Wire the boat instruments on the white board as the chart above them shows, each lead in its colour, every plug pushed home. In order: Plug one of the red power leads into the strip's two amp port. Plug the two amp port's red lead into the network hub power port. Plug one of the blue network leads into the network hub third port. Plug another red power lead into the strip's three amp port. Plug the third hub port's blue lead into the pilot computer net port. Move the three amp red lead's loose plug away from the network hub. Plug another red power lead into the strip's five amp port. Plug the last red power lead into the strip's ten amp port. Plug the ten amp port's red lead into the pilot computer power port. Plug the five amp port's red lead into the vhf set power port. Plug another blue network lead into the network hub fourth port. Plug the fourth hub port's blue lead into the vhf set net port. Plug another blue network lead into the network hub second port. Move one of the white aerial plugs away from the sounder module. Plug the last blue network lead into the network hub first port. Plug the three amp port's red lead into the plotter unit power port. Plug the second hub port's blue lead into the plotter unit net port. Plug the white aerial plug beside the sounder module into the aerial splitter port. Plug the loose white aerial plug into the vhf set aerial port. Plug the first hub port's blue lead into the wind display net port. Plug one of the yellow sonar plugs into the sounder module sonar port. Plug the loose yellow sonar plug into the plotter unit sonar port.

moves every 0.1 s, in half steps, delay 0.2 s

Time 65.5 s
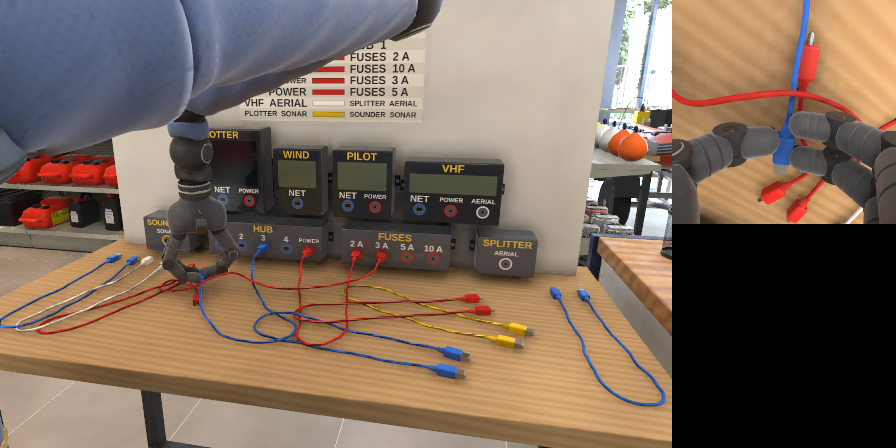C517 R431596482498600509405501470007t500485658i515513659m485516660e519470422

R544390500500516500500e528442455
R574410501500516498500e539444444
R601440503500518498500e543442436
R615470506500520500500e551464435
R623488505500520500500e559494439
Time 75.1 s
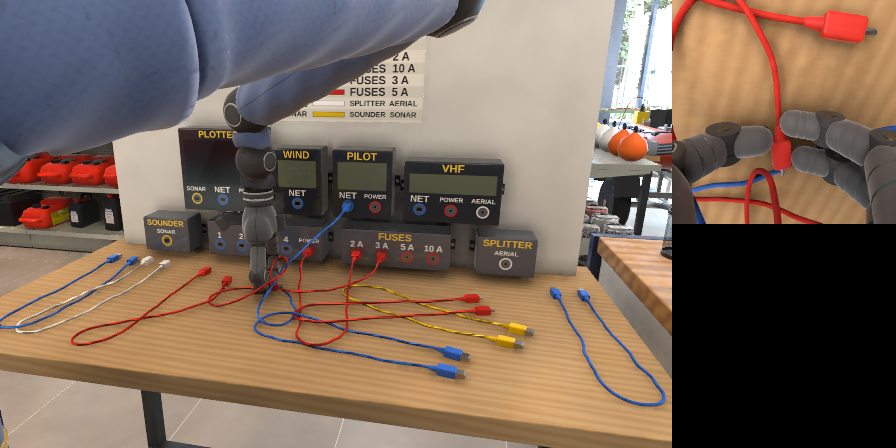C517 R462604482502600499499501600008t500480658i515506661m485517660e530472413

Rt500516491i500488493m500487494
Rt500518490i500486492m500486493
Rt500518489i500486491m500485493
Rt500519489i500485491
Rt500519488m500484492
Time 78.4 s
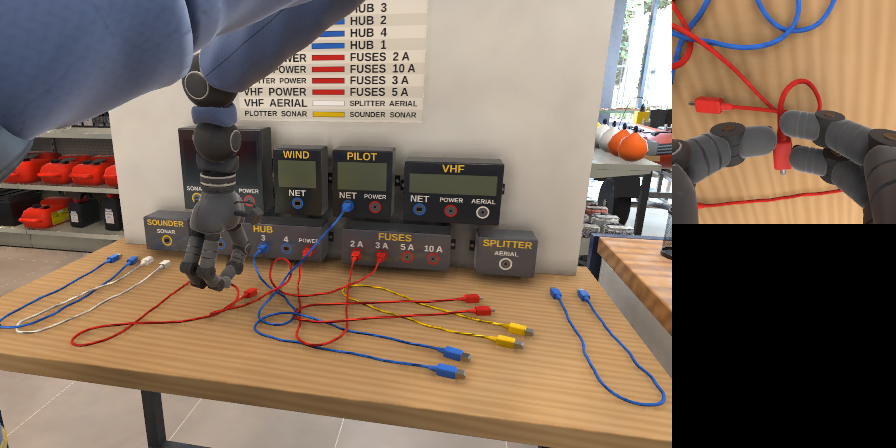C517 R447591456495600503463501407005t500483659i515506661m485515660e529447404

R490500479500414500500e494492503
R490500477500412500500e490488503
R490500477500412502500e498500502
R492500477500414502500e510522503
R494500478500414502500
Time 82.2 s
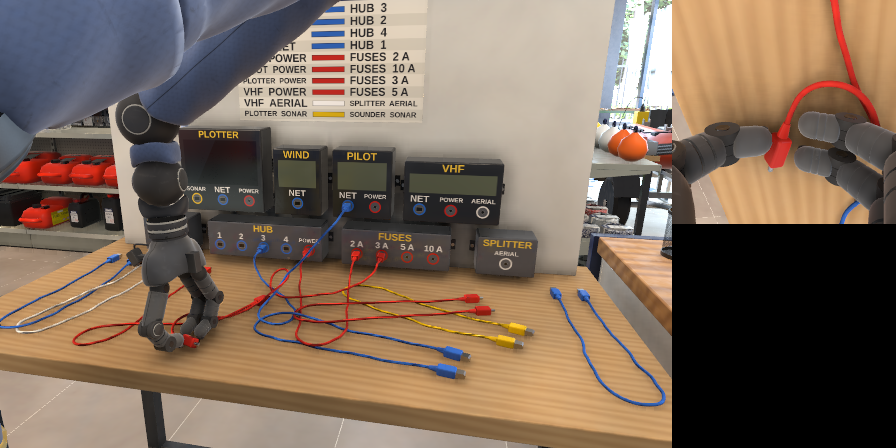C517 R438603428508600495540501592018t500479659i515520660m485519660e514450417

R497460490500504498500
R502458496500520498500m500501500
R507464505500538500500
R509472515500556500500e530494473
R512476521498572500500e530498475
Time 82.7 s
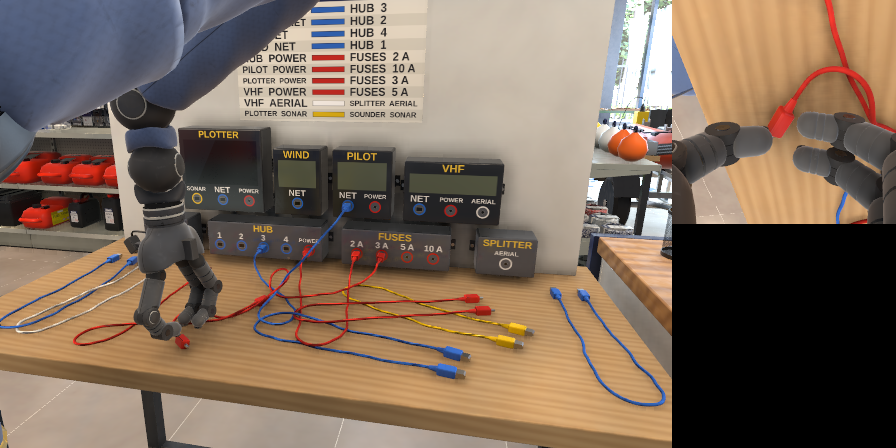C517 R438597427508600495545501589017t500479659i515519660m485519660e515445414

R512478525498582500500e536506475
R512480525500586500500e540510472
R512486523500588498500
R512486521500590498500
R512486521500590500500e542522472
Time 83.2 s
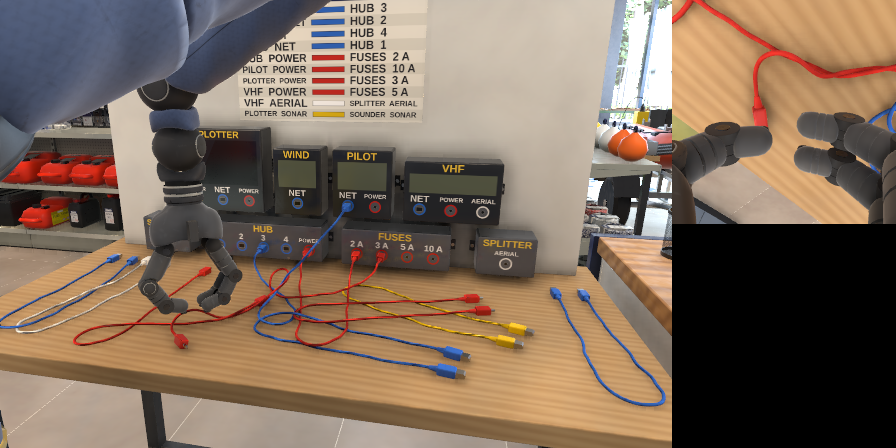C517 R442591432503600491591502542017t500479659i515519660m485519660e523444407

R512488519500588500500e542518470
R512490519500588500500e538520473
R510490519500588498500
R510490519500588498500
R510490517500588500500e536522473
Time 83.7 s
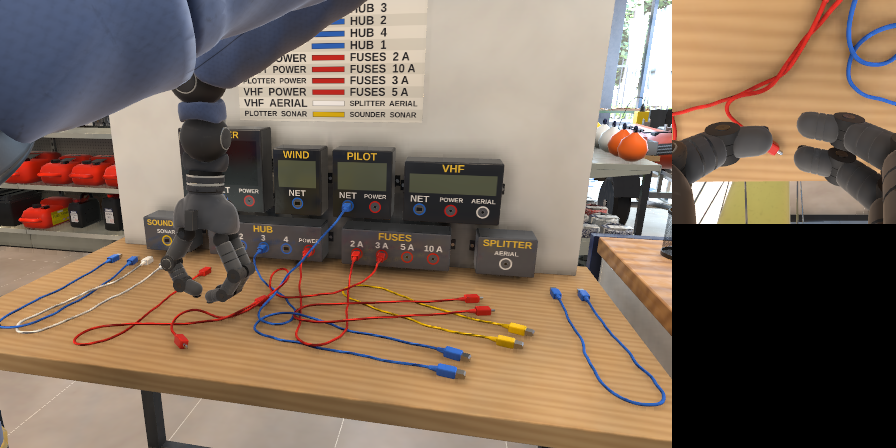C517 R445588438495599491593501462017t500479659i515519660m485519660e533449400

R510490517500590500500e530518475
R510490517500590498500e526518480
R510492517500588498500e524518482
R508492517502588500500e519518484
R510492517500588500500e517514486
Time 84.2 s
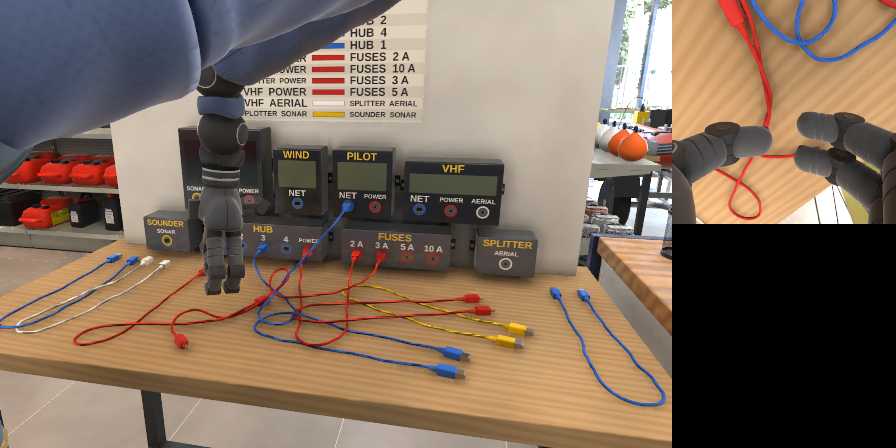C517 R449586443490599497535501406017t500479659i515519660m485519660e540454395

R510492517500590500500e513514491
R508492519500590500500e508512495
R508494519500588498500e504512502
R510494519500588498500e500510504
R510494521500590500500e497508506
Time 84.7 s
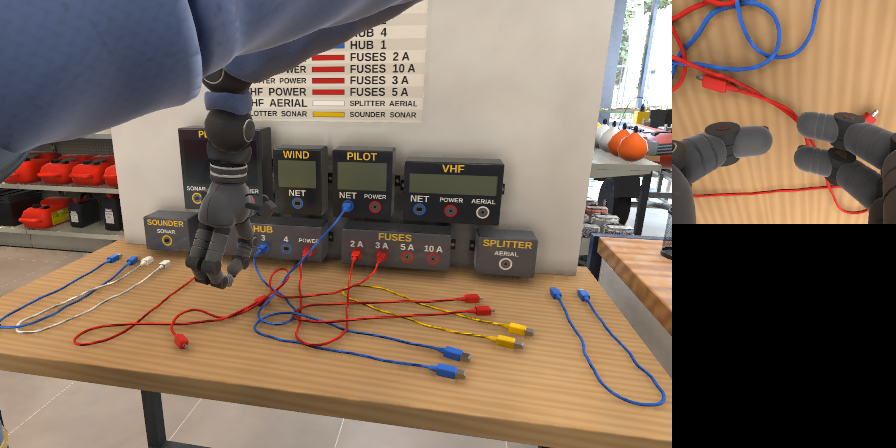C517 R452585449491599505455501411017t500479659i515519660m485519660e544456392

R512496523500590500500e497506508
R512498523500588500500e493508513
R510500525500588498500e491508517
R512504525500588498500e486512521
R512508525500586498500e490516521
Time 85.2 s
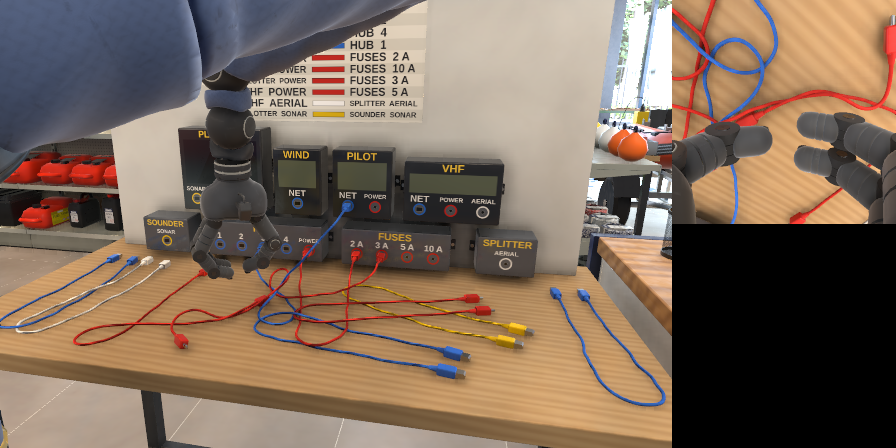C517 R456584455498600509404500472017t500479659i515519660m485519660e542457394

R512512523500578500500e488518521
R510512523500566500500
R510510517500550500500
R505506510500526498500
R500500502502508498500
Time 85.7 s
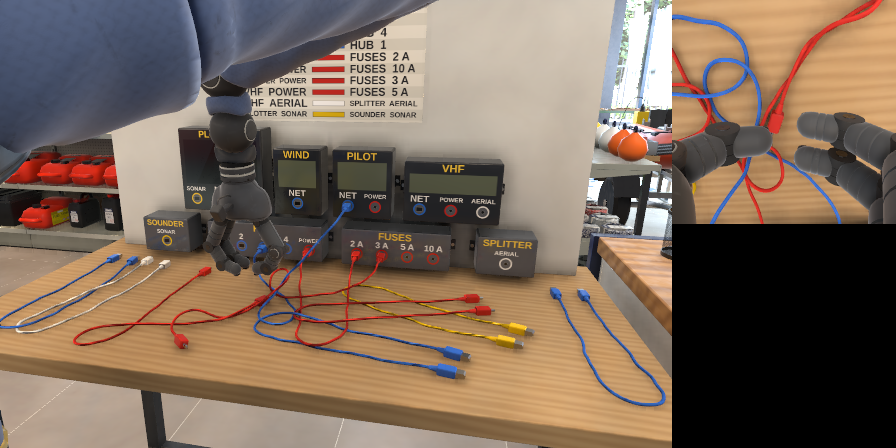C517 R459587462505600508410501544017t500479659i515519660m485519660e539460400

hold
hold
R493508513500496500500t500497500i500503500m500503500
R490524525500494500500
R492542521500494500500i500503500
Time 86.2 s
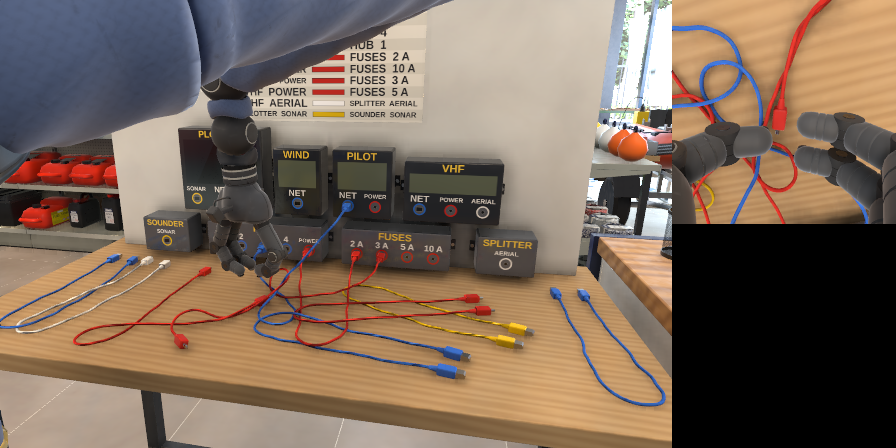C517 R461588463506600508416501554017t500479659i515519660m485519660e538462401

R496554504e497532514
R509546485e514530497
R516532473e521524486
R512524477
R503520490
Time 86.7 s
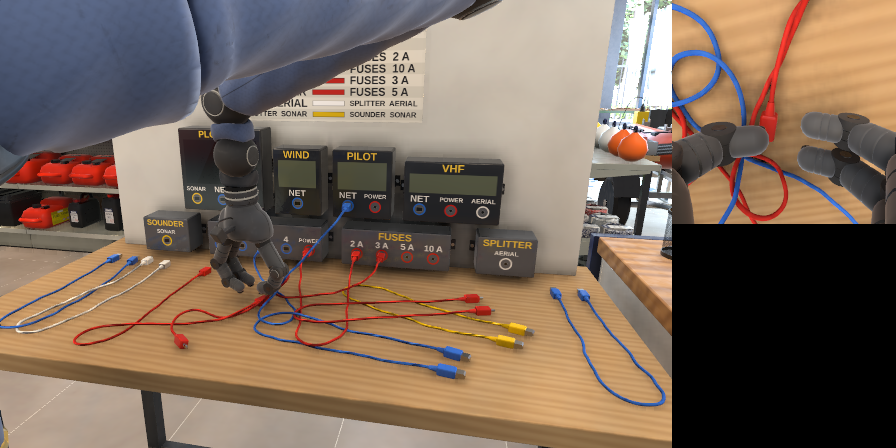C517 R460599466506600507414502551023t500476659i515522660m485522660e537468405

R498512496
hold
R498498498
hold
hold
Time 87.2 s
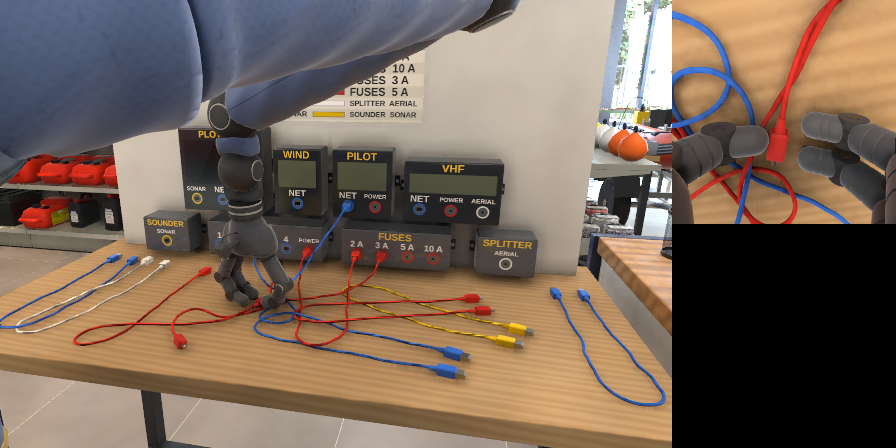C517 R462604463506600508414501551023t500476659i515522660m485522660e539471404

R501492494t500499500
R501486490
R497488494
R492496501
R489500507
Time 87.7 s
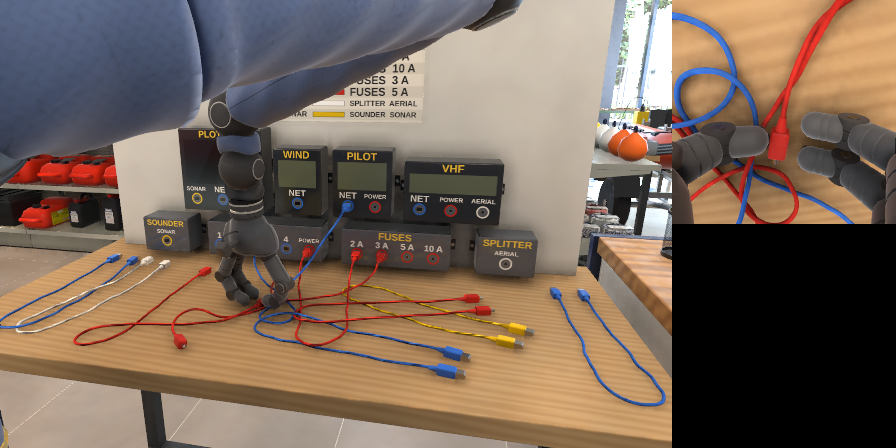C517 R463603462506600508414501551024t500476658i515522660m485522660e539470403

R487500507
R492502503
R498504496t500501500
R502504496
hold
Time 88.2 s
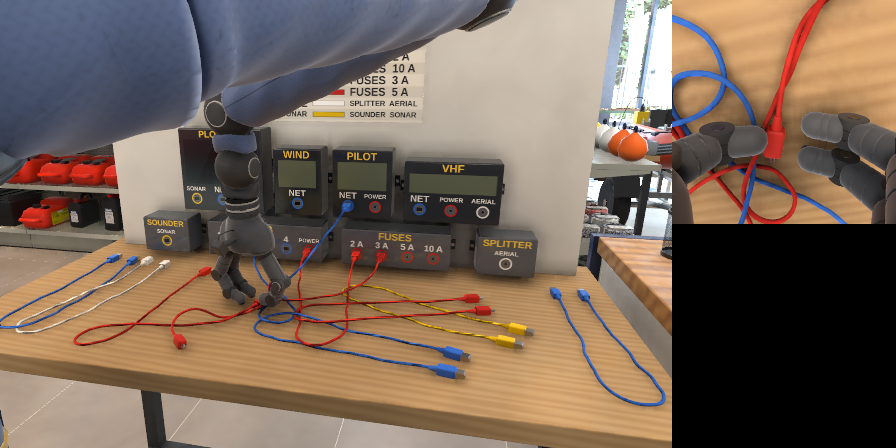C517 R461603463506600508414501551024t500475659i515522660m485522660e538471405

hold
R498498498
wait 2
R500500496t500505500i500495500m500495500
R499502492
Ri500495500m500495500
